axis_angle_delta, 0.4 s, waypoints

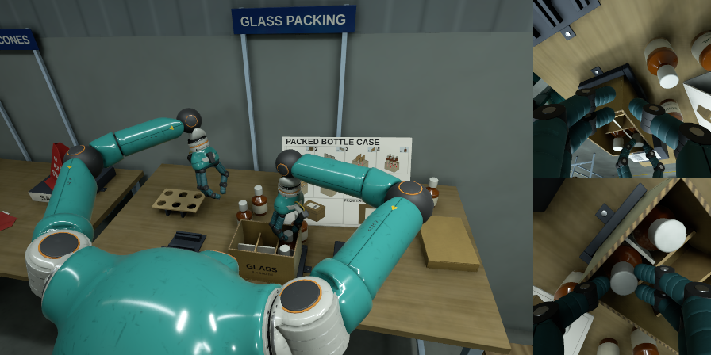R 435 -99 973, 0 4 -100, -75 66 3, 23, tips 0 -20 145, 12 19 146, -12 21 147. L 491 137 1037, -16 -32 -93, 90 -44 -1, 13, tips 0 15 145, 12 -14 147, -12 -14 147. Base. Camera -282 -295 1681, 78 27 -57, 29 -96 -6

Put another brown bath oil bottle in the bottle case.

right position: 1.2 -3.8 5.0; rotation: 0.47 -0.64 0.61 0.1; gripper: 3.7; thumb: 0.0 -0.7 0.0; index: 0.0 0.7 0.0; middle: 0.0 0.6 0.0
left position: 0.0 0.1 0.0; rotation: 0.24 -0.62 -0.75 0.2; gripper: 1.2; thumb: 0.0 0.0 0.0; index: 0.0 0.0 0.0; middle: 0.0 0.0 0.0
